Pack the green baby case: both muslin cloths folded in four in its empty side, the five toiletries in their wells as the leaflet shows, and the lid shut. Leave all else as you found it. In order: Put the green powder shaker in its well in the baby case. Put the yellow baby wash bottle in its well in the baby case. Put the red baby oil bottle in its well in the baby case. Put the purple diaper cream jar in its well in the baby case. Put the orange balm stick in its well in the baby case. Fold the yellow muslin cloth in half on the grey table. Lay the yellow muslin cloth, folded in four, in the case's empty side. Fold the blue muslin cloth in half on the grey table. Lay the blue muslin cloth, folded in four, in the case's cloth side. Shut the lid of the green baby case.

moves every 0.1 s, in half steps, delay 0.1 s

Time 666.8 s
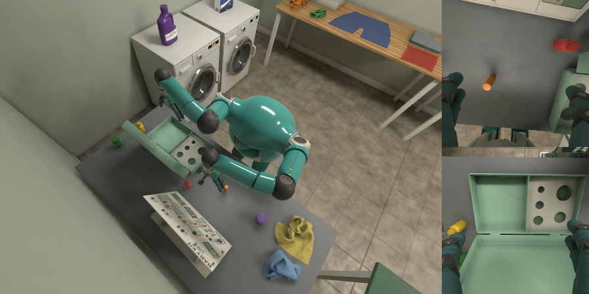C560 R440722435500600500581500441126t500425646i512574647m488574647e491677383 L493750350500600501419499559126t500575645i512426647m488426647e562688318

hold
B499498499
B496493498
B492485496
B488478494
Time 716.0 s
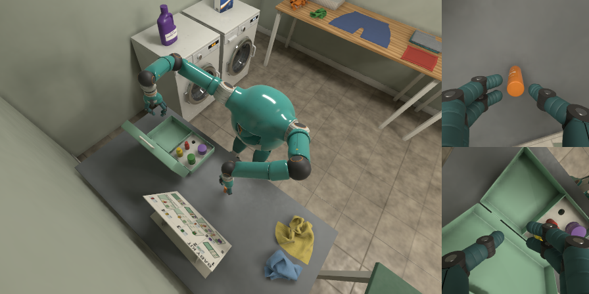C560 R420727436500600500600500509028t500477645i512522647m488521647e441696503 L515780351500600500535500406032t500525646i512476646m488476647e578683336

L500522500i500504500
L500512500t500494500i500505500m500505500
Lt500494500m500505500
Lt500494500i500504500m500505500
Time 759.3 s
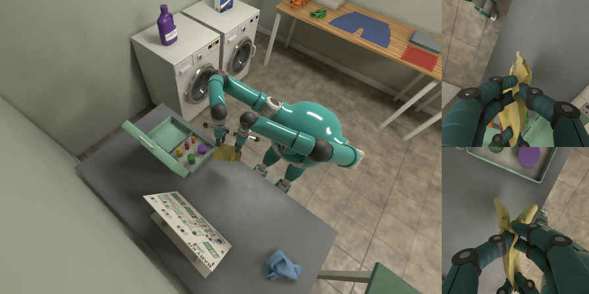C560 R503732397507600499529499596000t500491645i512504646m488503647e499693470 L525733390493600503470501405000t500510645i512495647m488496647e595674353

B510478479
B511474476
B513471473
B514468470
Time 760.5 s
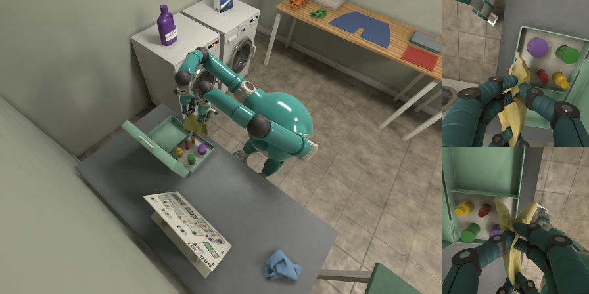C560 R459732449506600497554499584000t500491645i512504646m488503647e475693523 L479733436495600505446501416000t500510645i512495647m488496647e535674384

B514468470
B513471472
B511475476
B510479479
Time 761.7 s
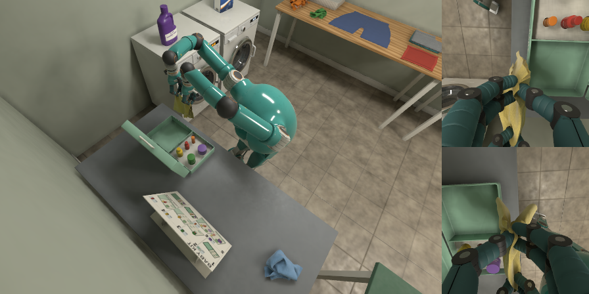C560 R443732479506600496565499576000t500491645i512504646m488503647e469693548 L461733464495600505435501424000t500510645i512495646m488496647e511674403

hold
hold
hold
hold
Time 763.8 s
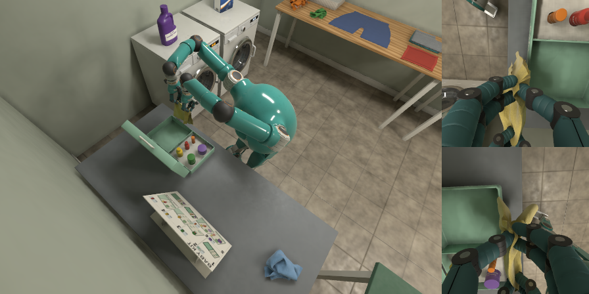C560 R439753476506600496564499577000t500491645i512504646m488503647e466697547 L457754461495600505436501423000t500510645i512495646m488496647e506682401

R467558462496498502500 L470558463497500504500
R464554457495500504500e471504463 L464552457
R464550455 L461550454496500502500
R462548456495500504500 L462548456495500504500
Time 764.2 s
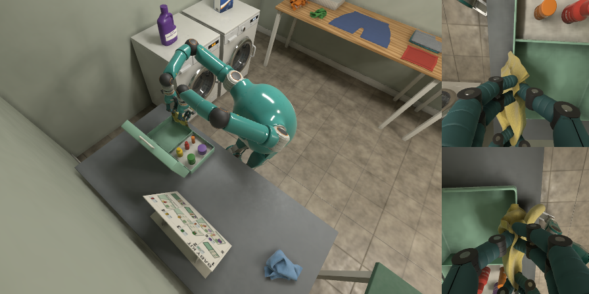C560 R431765467504600494563502577000t500491645i512504646m488503647e460699540 L449765452493600502436498423000t500510645i512495646m488496647e502689397

R464552457495500504500 L464550457495500504500
R466550461494500505500 L468550460495500504500
R469550462494500505500 L469550462494498505500
R470548463492500506500 L470550463492500506500
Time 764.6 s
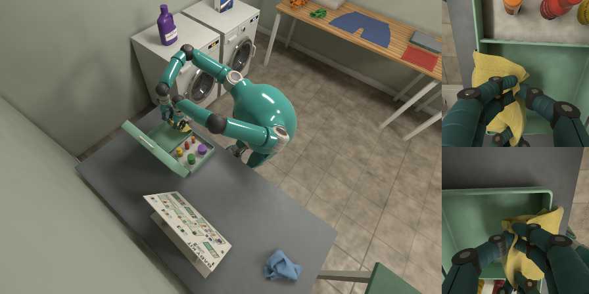C560 R424776458501599490563507577000t500491645i512504646m488503647e454703532 L442776443490599498437492423000t500510645i512495646m488496647e500695395

R470548465492500506500 L470550465492500506500
R470544465493500508500 L470544465494500505500
R472542464494500507500 L471540467494500507500
R473534466495502504500 L472536464
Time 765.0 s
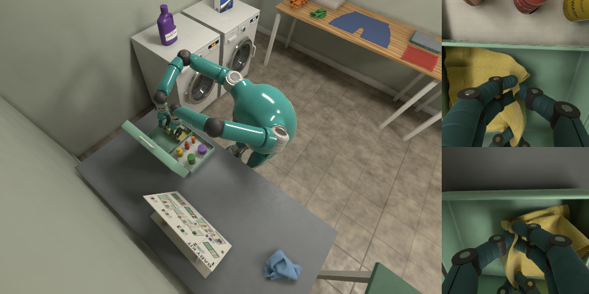C560 R418784451497599486562513577000t500491645i512504646m488503647e450708526 L436785436486599494437486423000t500510645i512495646m488496647e498702394

R472528469495502503500 L473528466497500504500
R472522469 L474522468496500502500
R476516472499500503500 L477516473
R482512475 L480512476
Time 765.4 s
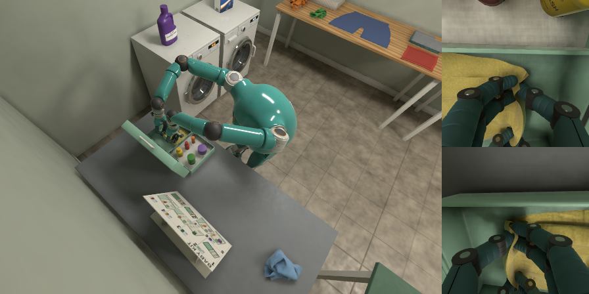C560 R412789445496599483563516576000t500491645i512504646m488503647e448712519 L431790430485599492437484424000t500510645i512495646m488496647e497707393

R484508481m500492496e493504477 L486508480m500510495
Rt500505497i500498498m500497497e498496486 L492504488t500493497i500503498m500505497
R496502497t500497499i500507500m500506499 L496500495t500501499i500495500m500495499
Rt500491500i500512500m500513500 Lt500507500i500489500m500488499
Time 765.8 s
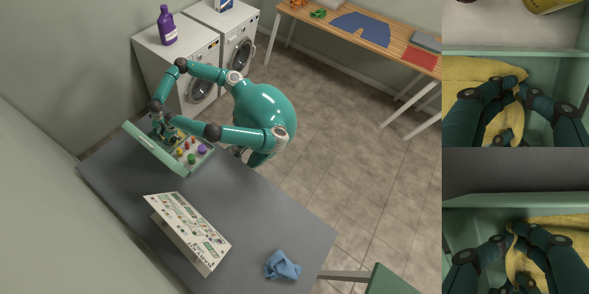C560 R410790442495598483563516576000t500492644i512505646m488504646e447711515 L428790427485598492437484424000t500510645i512494646m488495647e497708393

R500500500t500489501i500513501m500514501 L500500500t500509500i500488500m500487499
R499488498t500492501i500513501 L500488500m500489500
R498476496i500510501m500505500 L499476498i500493500m500495500
R497466499i500504500m500501500 L499466498t500501500i500498500
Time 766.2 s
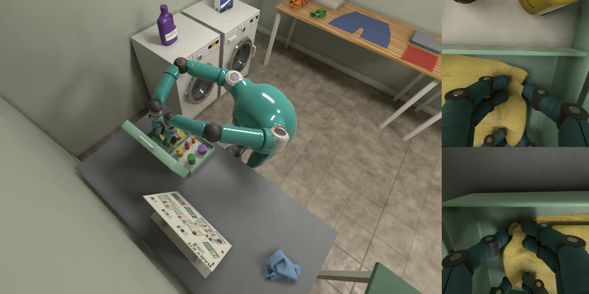C560 R410787442495599483563516576020t500482645i512520647m488517646e447711515 L428787427485598492437484424019t500519645i512482646m488483646e497707392

R499458503t500496500i500504500m500504500 L502458499t500505500i500495500m500496500
R505450511502500499500t500495500i500502500m500505500 L511450508502500499500
R513444523504500498500t500496500 L519444517503500496500
R522442538505500497500 L533442529504500494500
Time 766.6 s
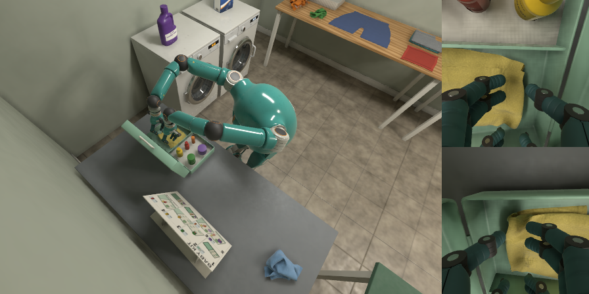C560 R411777444496599485563515576027t500478645i512522646m488521646e448706518 L430778428486599493437485424027t500523645i512478646m488479646e498700391

R529438548507500497500 L542438538504500494500m500499500
R532438554509500496500 L546438542504498494500
R533438555509500496500 L548438541506498493500
R532442554507500497500 L546442542506500493500
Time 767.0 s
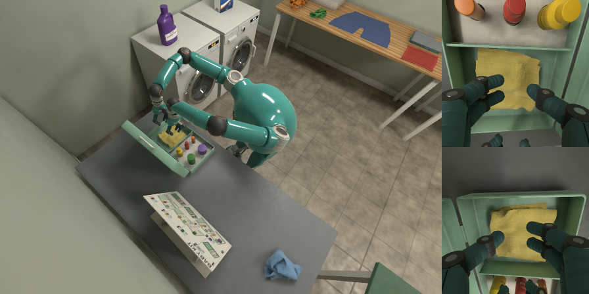C560 R419762457498600491563508577028t500477645i512522646m488522646e453700528 L441763438491600497437492423028t500523645i512478646m488478646e502691391

R530446550507500497500 L544444537503500492500
R526454541506500495500 L537454531504500494500
R518466529 L527466525503500496500
R509482515 L515482513501500497500e507486510
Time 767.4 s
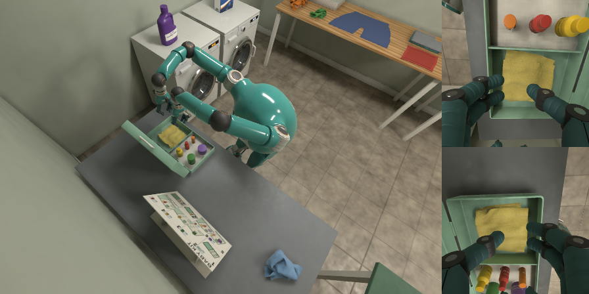C560 R424754465500600494564505577028t500477645i512522647m488522646e458697535 L449754445494600499437495423028t500523645i512478646m488478646e504684393

R503494505502500499500e504492500 Le503494507
hold
hold
hold
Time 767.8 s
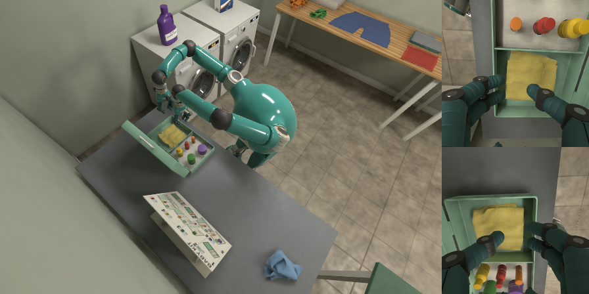C560 R424753465500600495564504577028t500477645i512522646m488522646e458696535 L449754445495600499437496423028t500523645i512478646m488478646e505683394

B498504506
B493510517
B488516529
B484522540
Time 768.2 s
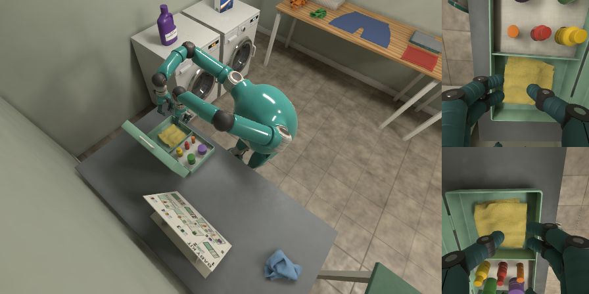C560 R428753454501600495559504581028t500477645i512522646m488522646e459696528 L455754435495600498442496419028t500523645i512478646m488478646e512684389

B481527549
B478530555
B476533559
B475533560
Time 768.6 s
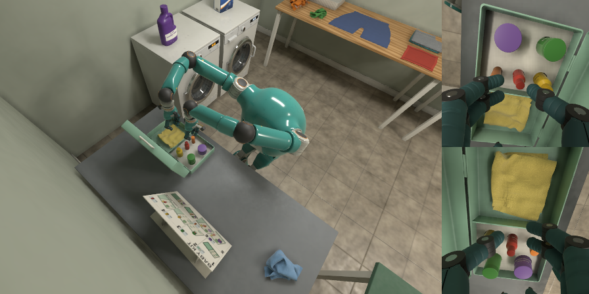C560 R445753423502600495544504590028t500477645i512522646m488522646e462696502 L475754408495600498456496410028t500523645i512478646m488478646e537684373

B476532559
B477530556
B480527549
B484523541
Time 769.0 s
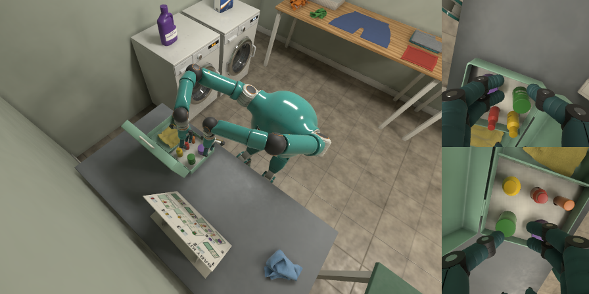C560 R464753399502600495531504595028t500477645i512522646m488522646e471696476 L495754389495600497469496405028t500523645i512478646m488478646e566683362

B489517530
B493510518
B497503507
hold
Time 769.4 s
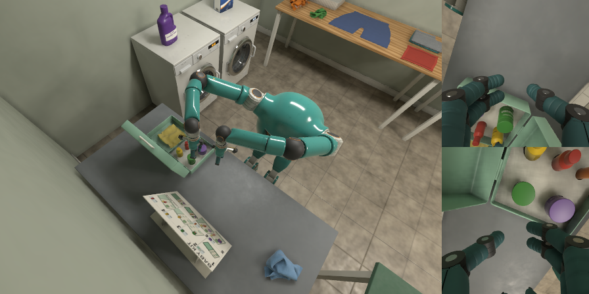C560 R474753389502600496525504597028t500477645i512522646m488522646e475696467 L505754381495600497476496403028t500523645i512478646m488478646e578683359

hold
hold
hold
hold
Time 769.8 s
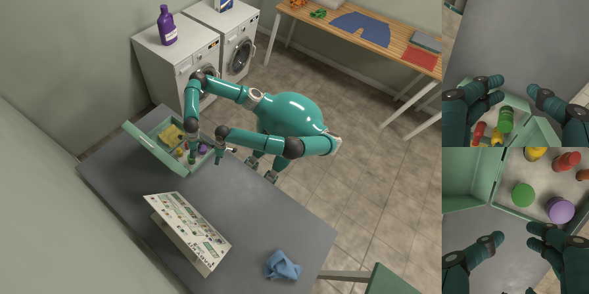C560 R473753390502600495525504597028t500477645i512522646m488522646e475696467 L505754382496600497475496403028t500523645i512478646m488478646e577683359

hold
R503498501t500499500i500501500m500501500 L503500496
R518486500500502500500t500490500i500509500m500509500 L518500478500502500500t500495500i500504500m500504500
R538472500500506500500t500489500i500511500m500511500 L534502455500504500500
R559460499503508501500 L554502431502506499500i500504500m500504500
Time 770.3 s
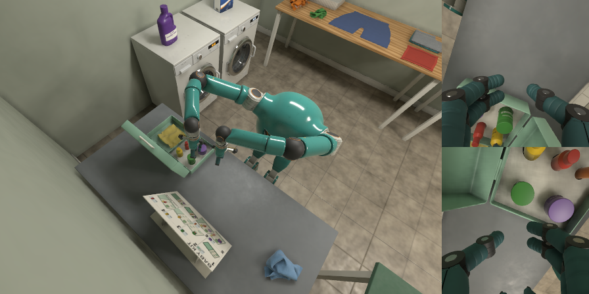C560 R475751390502600495526504596036t500473645i512526647m488526647e475695468 L507754379496600497474496403025t500521645i512479646m488480646e580682354

R570456498503510501500 L566502414502506499500i500501500m500501500
R576460497503518501500 L574504403501506497500t500495498i500504499m500504499
R575470500504526500500 L577504400501508497500t500499500i500501500m500501500
R566484500504534500500 L579504399501508497500t500495498i500503499m500503499
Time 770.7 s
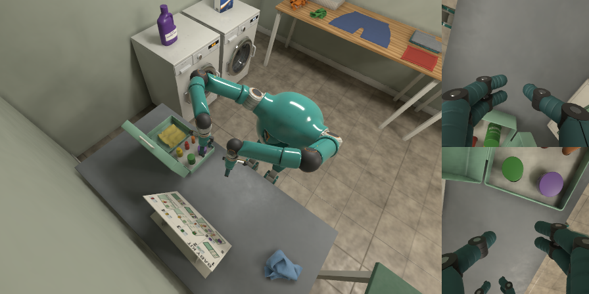C560 R491743390501600496537503593050t500466645i512533647m488533647e477690465 L522755360496600498470497405017t500517645i512483646m488483646e596679337

R553496500504540500500 L578504397499508498500t500502501i500499501m500499501e586496440
R535502499504538500500 L578508397499508498500i500500501e585502447
R520506500504530498500e506488489 L579510399501508497500m500499501e584510449
R509504500502518499500 L579516399501508497500e583518455
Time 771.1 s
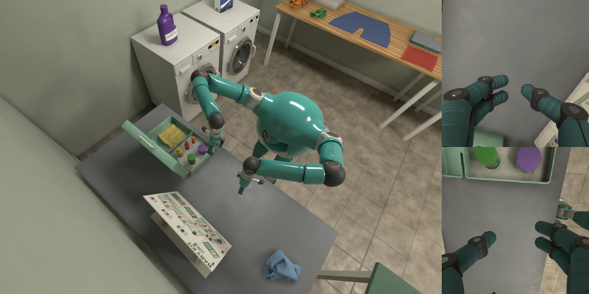C560 R501742390500600500562500578050t500466645i512533647m488533647e478688461 L541756335497600498463497407017t500518645i512483647m488483647e615680325

L577516400499508498500e581518462
L577520400501508497500e575524467
L577516400502508499500e576522473
L577522400501508497500
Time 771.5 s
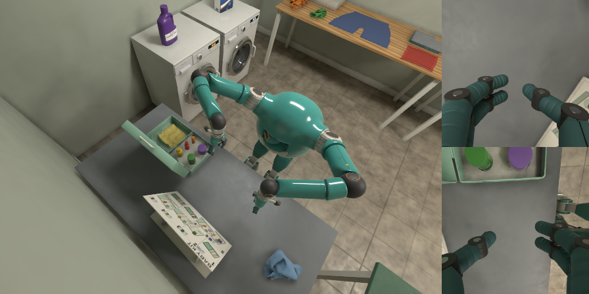C560 R501742390500600500564500577050t500466645i512533647m488533647e478687461 L556760316497600499458498409018t500518645i512483647m488483647e632685317

L577520400499508498500
L577524400499508498500
L575526401499508498500
L575530401499508498500e540524492
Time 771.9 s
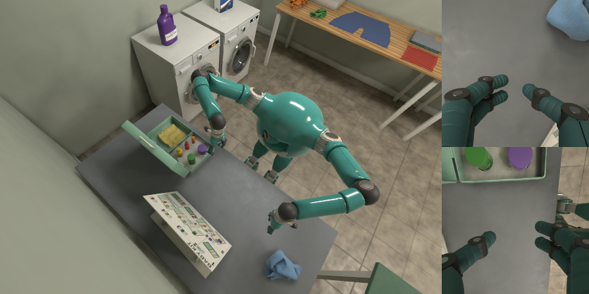C560 R501742390500600500564500577050t500466645i512533647m488533647e478687461 L573764294498600499453499412018t500518645i512483647m488483647e645692314

L575532401500508500500e534524493
L575534401502508499500e528528494
L574534403499508498500
L573534406499506498500
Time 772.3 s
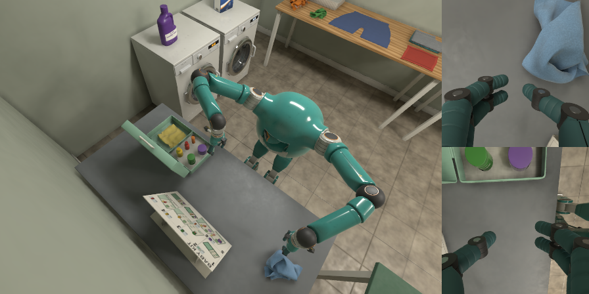C560 R501742390500600500564500577050t500466645i512533647m488533647e478688461 L591773270499600500447500415018t500518645i512483647m488483647e651698312

L566528414499506498500
L555524428499506498500
L541518446500506500500
L521510470
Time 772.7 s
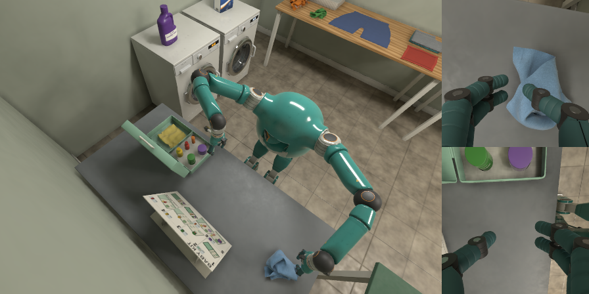C560 R501742390500600500564500577050t500466645i512533647m488533647e478688461 L603777255500600500444500417018t500518645i512483647m488483647e650704310

hold
hold
hold
L500500500
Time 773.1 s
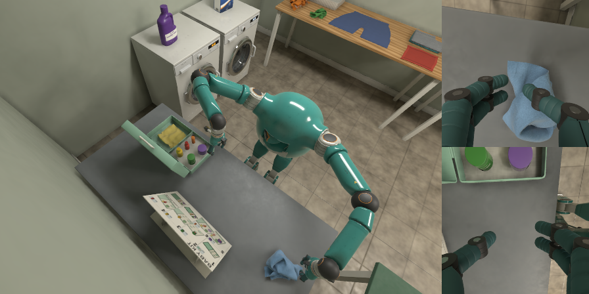C560 R501742390500600500564500577050t500466645i512533647m488533647e478688461 L604778253500600500443500418018t500518645i512483647m488483647e650705310

hold
L499508498
L500522496500498500500
L500538496
L501546493501498497500
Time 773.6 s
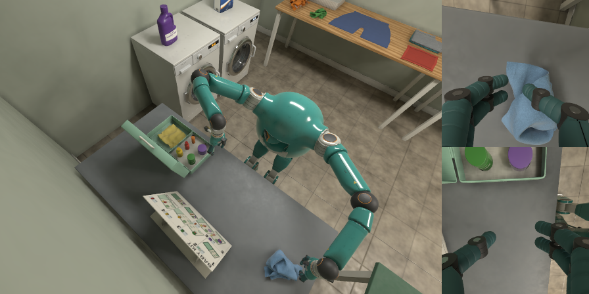C560 R501742390500600500564500577050t500466645i512533647m488533647e478688461 L604782252500600500444500417018t500518645i512483647m488483647e649707309

L501546493
L500544496500498500500
L501536497
R500500500 L500526500
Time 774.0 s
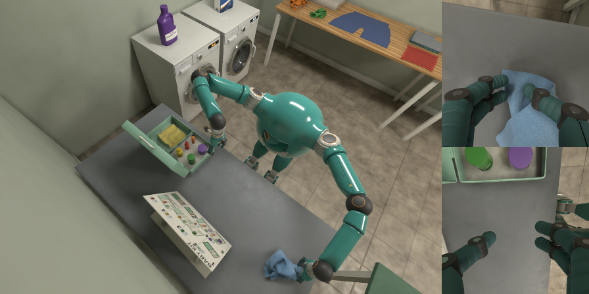C560 R501742390500600500564500577050t500466645i512533647m488533647e478688461 L605792251501600501445501416018t500518645i512483647m488483647e647712308

L500516500
hold
hold
L500508500502500499500
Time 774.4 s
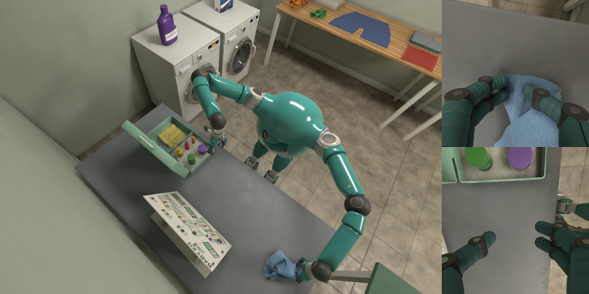C560 R501742390500600500564500577050t500466645i512533647m488533647e478688461 L605793251500600500445501416017t500518645i512483647m488483647e647712308

Lt500501501
hold
Lt500497501i500505500m500505500
L500506500t500496500
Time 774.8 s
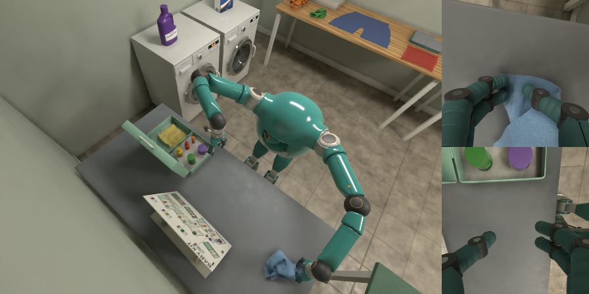C560 R501742390500600500564500577050t500466645i512533647m488533647e478688461 L604793251500600501445501416014t500516645i512485647m488485647e646713308

Lt500496500i500505500m500505500
L501506502t500496500i500505500m500505500
Lt500496500i500505500m500505500
Li500505500m500505500
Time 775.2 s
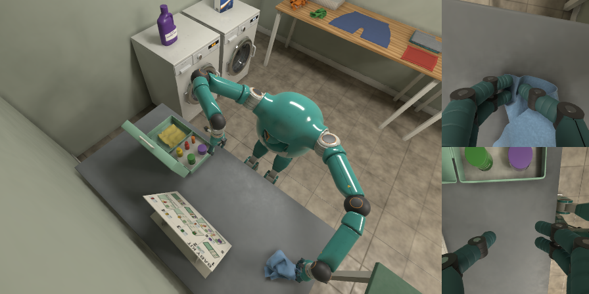C560 R501742390500600500564500577050t500466645i512533647m488533647e478688461 L604793251501600501445501416003t500511645i512491646m488491646e646713308

Lt500496501i500505500m500505500
Li500505500m500505500
Lt500496500i500504500m500505500
Lt500501500i500505500m500506500
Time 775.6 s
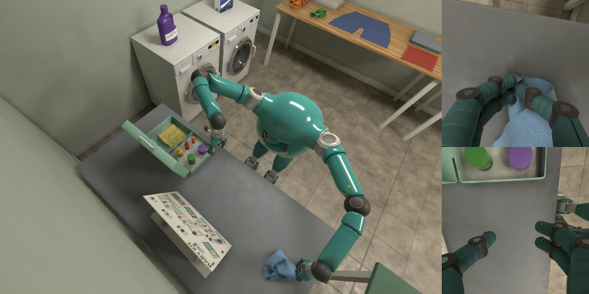C560 R501742390500600500564500577050t500466645i512533647m488533647e478688461 L604793251500600501445501416000t500509646i512495647m488494647e646712308

Li500506499m500507499
Lt500495498i500504498m500504498
L500496504t500489496i500506496m500506496e498488501
L493476512t500486494i500508495m500508495
L486450522500502500500i500508496
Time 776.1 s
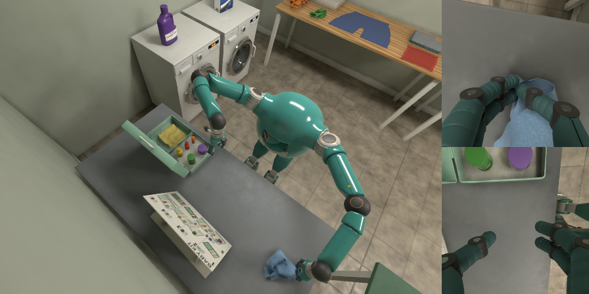C560 R501742389500600500564500577050t500466645i512533647m488533647e478687461 L604791252501600501445501416000t500508645i512496646m488495647e647710309

L485434529t500488495
R503500496498500496500 L482422533500502500500m500509496
R507500488492500488500 L477410540500502500500
R512498479485500483500 L473400546500504500500
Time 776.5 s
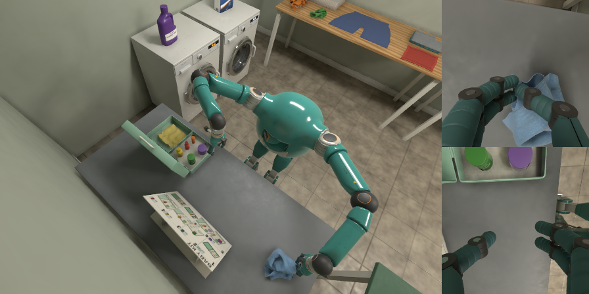C560 R502742388504600498564500577050t500466645i512533647m488533647e478688462 L600774259501600501444501417000t500508646i512496646m488495647e651701311

R517498474482500480500 L470398549
R521500470477500475500 L468400555500502500500
R523500465475500470500 L467406557500502500500e500452518
R526500461470500465500 L463408562e493452519
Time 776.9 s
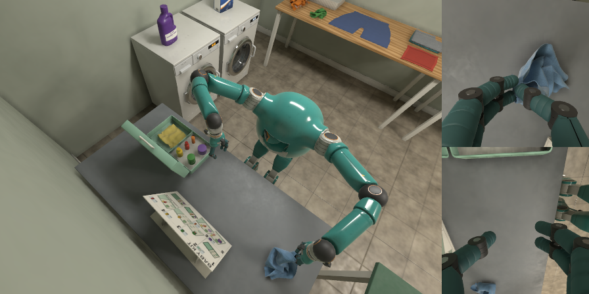C560 R507742381522596482564500577050t500466645i512533647m488533647e477692465 L593753271500600500442500418000t500508646i512496646m488495647e653691315

R528500460470500463500 L460410565502502499500e491460518
R528500460470500465500 L459412568502504499500
R528500460470502465500 L460414570
R527500463471502467500 L458418571500502500500
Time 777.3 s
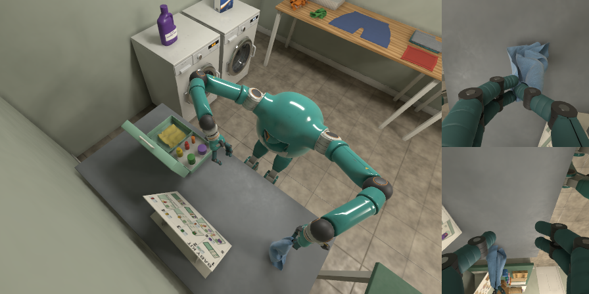C560 R514741372545581462564500577050t500466645i512533647m488533647e475697468 L584733286500600500441501420000t500508646i512496646m488495647e651683319

R522500467476500472500 L456418571500502500500
R518500472480500476500 L455420574
R513502476484500481500 L454424577500502500500
R510500484488500488500 L453428579500504500500e461458529
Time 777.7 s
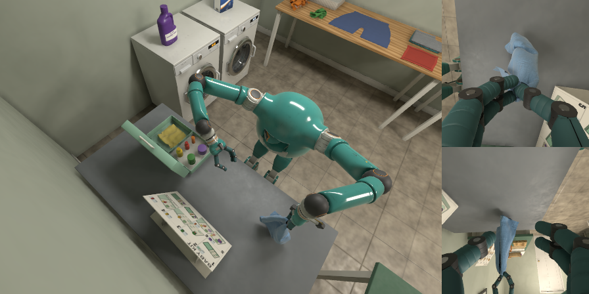C560 R518741366558566452564500577050t500466645i512533647m488533647e473702469 L576718300500600500440500420000t500508646i512496646m488495647e644675323

L452434582e458458533
R502500499499500498500 L451440583500502500500e454462533
R500500500 L450446586500504500500e452466534
L451454580e454470533
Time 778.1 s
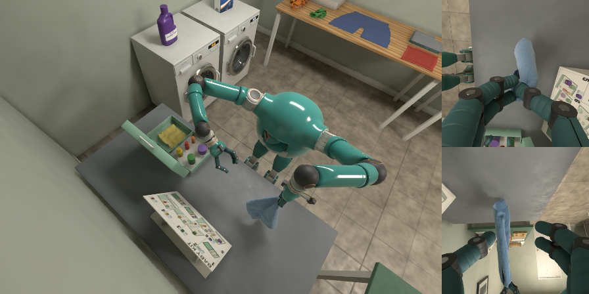C560 R519741365560562450564500577050t500466645i512533647m488533647e473703468 L563702320500600500437500422000t500508646i512496646m488495647e634666330

L456464571500502500500e457476531
L464470561500502500500e463480529
L469474552e468484526
L479482534501502502500
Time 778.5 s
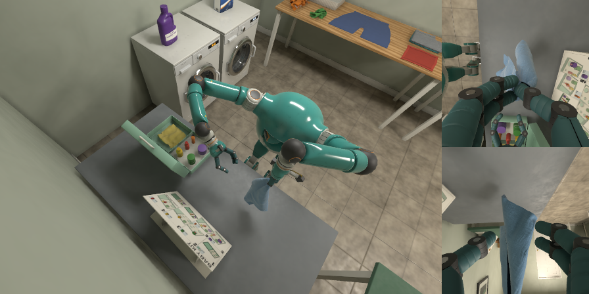C560 R519741365560562450564500577050t500466645i512533647m488533647e473703469 L555695334500600499436500423000t500508646i512496646m488495647e626662336

L490494516
hold
hold
hold
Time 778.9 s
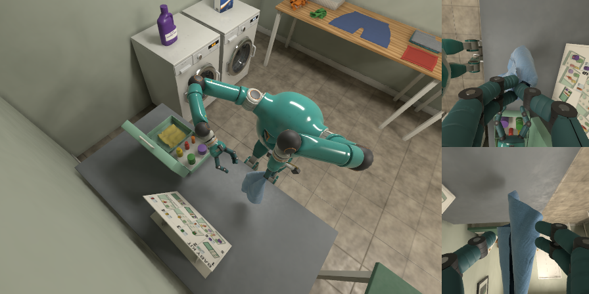C560 R519741365560562450564500577050t500466645i512533647m488533647e473703469 L554695336500600500436500423000t500508646i512496646m488495647e625661337

hold
hold
hold
hold
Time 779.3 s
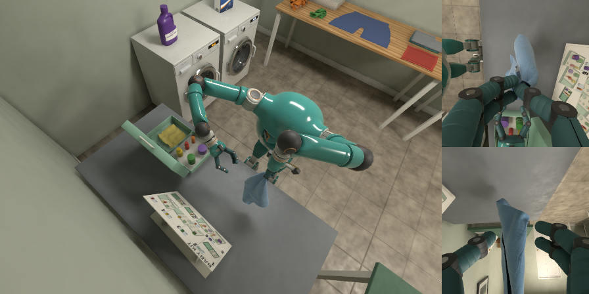C560 R519741365560562450564500577050t500466645i512533647m488533647e473703469 L554695336500600500436500423000t500508646i512496646m488495647e625661337

hold
hold
hold
hold
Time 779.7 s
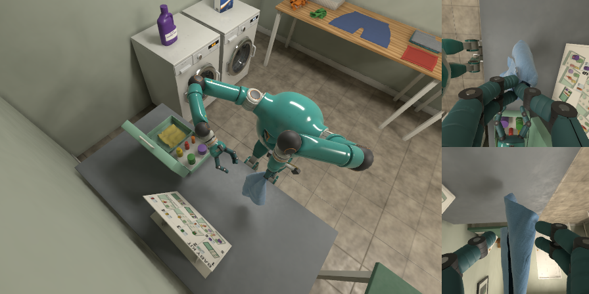C560 R519741365560562450564500577050t500466645i512533647m488533647e473703469 L554695336500600500436500423000t500508646i512496646m488495647e625661337

hold
hold
hold
hold
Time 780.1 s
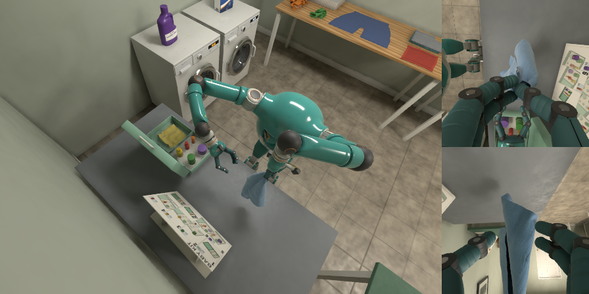C560 R519741365560562450564500577050t500466645i512533647m488533647e473703469 L554695336500600500436500423000t500508646i512496646m488495647e625661337

hold
hold
hold
hold
